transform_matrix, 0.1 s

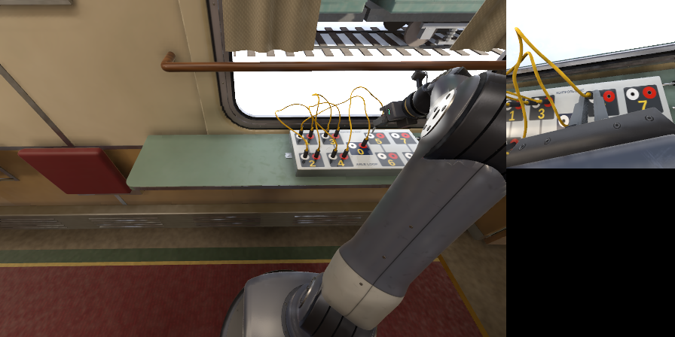R 572 -265 105, 56 10 -82, 18 -98 0, 13. Base. Head 0 50. Camera 18 153 521, 65 0 -76, 0 -100 0
matrix: 0.810 0.178 0.558 0.572 0.148 -0.984 0.100 -0.265 0.567 0.001 -0.824 0.105; gripper: 0.013
base: 0.000 0.000 0.000
head: 0.000 0.865

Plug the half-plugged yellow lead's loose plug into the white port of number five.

matrix: 0.809 0.187 0.557 0.573 0.159 -0.982 0.098 -0.265 0.565 0.009 -0.825 0.101; gripper: 0.000
